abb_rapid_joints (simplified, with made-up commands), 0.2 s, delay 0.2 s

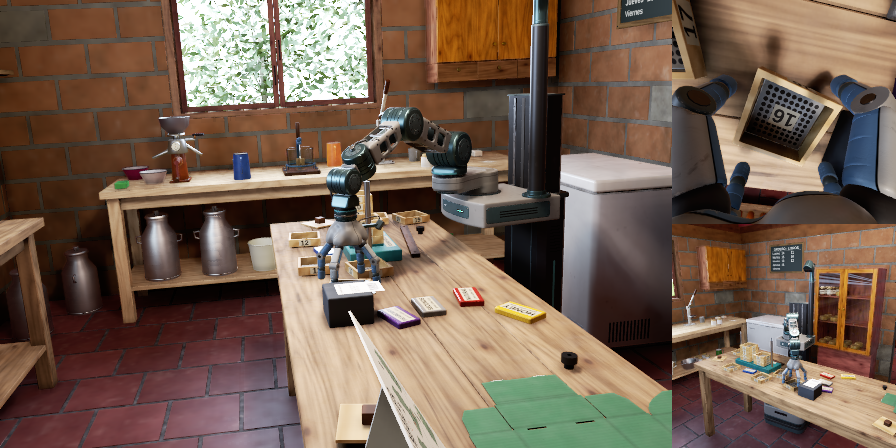R joints -28 -3 60 62 0 57 -16, 641 338 58, 0 0 -100, 69 73 0, 145, tips 0 -82 157, 82 0 158, 0 82 158, -82 0 157. Torso joints 595. Base. Camera 1103 1839 567, -27 -94 -22, -96 29 -5
MoveAbsJ [-27.8,-3.2,60.4,62.5,0.1,56.9,-15.6], v10, fine, tool0;
g_MoveTo 145.3;
Set_thumb [0.0,-82.4,157.5];
Set_index [82.1,0.0,157.9];
Set_middle [0.0,81.9,157.8];
Set_ring [-81.5,0.0,157.3];
Set_torso [594.9];
Set_base [0.0,0.0,0.0];

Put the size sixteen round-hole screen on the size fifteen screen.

MoveAbsJ [-27.7,-3.3,64.3,61.3,0.1,54.3,-15.6], v80, fine, tool0;
g_MoveTo 116.7;
Set_thumb [0.0,-69.0,157.6];
Set_index [65.1,0.0,158.0];
Set_middle [0.0,64.8,157.9];
Set_ring [-67.6,0.0,157.4];
